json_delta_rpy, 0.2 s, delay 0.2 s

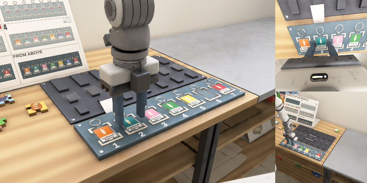R 429 98 22, 0 -2 -100, 36 -93 2, 44. Camera 0 197 317, 85 -23 -47, -24 -97 2

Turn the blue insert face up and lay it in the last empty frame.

{"arm": {"position": {"x": 14.1, "y": 5.6, "z": 8.9}, "rotation": {"roll": -2.3, "pitch": 6.6, "yaw": -0.1}}}
